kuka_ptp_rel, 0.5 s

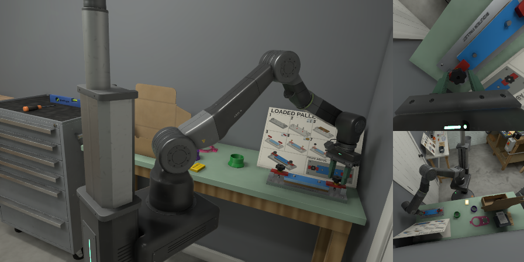R joints 23 59 54 0 67 -5, 639 -318 932, 0 0 -100, 31 95 0, 47. Torso joints 499. Base. Camera -424 -579 1382, 68 67 -30, 72 -69 7

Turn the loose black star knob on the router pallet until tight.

PTP_REL {A1 -0.06, A2 0.17, A3 -0.47, A4 -0.12, A5 0.62, A6 -59.36}
